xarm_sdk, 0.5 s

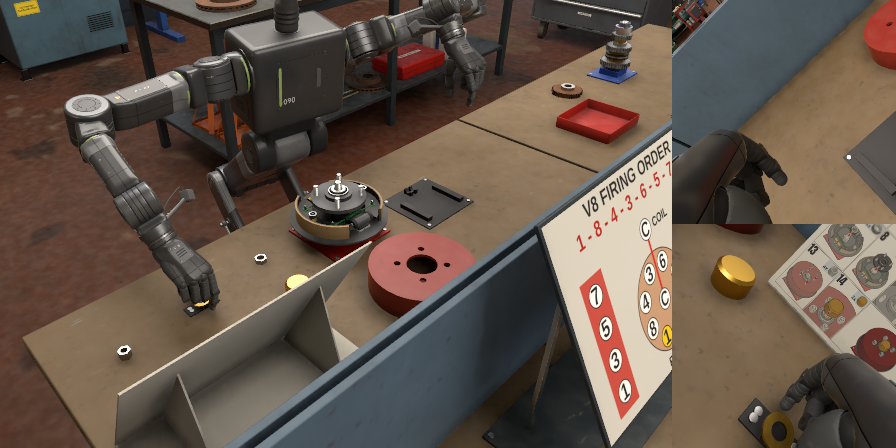R 504 -495 840, 0 0 -100, 93 37 0, 29, tips 15 17 125, 15 77 126, 7 43 74, -10 41 66, -21 39 60. L 421 259 1043, 0 0 -100, -100 -2 0, 31, tips 15 -15 125, 15 -78 125, 6 -43 74, -10 -40 66, -22 -39 60. Base. Camera 1394 -738 1639, -69 44 -58, 55 83 -3
right.set_servo_cartesian([503.7, -495.3, 839.5, 179.9, 0.0, 112.0])
right.set_gripper_position(252)
right.move_thumb(15.1, 16.6, 124.7)
right.move_index(15.0, 77.0, 125.9)
right.move_middle(6.6, 43.2, 74.1)
right.move_ring(-10.2, 40.6, 66.3)
right.move_little(-21.3, 38.8, 59.5)
left.set_servo_cartesian([420.9, 258.5, 1043.4, 179.8, 0.1, -88.8])
left.set_gripper_position(272)
left.move_thumb(15.3, -15.1, 124.5)
left.move_index(14.8, -78.2, 125.4)
left.move_middle(6.0, -43.4, 74.3)
left.move_ring(-9.9, -40.1, 66.2)
left.move_little(-21.6, -39.3, 59.8)
base.move(0.0, 0.0, 0.0)

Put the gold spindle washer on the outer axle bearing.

right.set_servo_cartesian([504.0, -495.4, 839.7, 179.9, 0.0, 112.0])
right.set_gripper_position(21)
right.move_thumb(15.2, 27.2, 124.7)
right.move_index(15.1, 63.9, 126.0)
right.move_middle(6.6, 43.5, 73.5)
right.move_ring(-10.2, 40.6, 65.8)
right.move_little(-21.0, 38.8, 59.6)
left.set_servo_cartesian([421.0, 258.5, 1043.3, 179.8, 0.1, -88.8])
left.set_gripper_position(269)
left.move_thumb(15.1, -14.9, 124.5)
left.move_index(14.7, -77.9, 125.4)
left.move_middle(6.0, -43.4, 73.7)
left.move_ring(-9.9, -40.8, 65.8)
left.move_little(-21.4, -39.3, 59.8)
base.move(0.0, -0.1, 0.0)
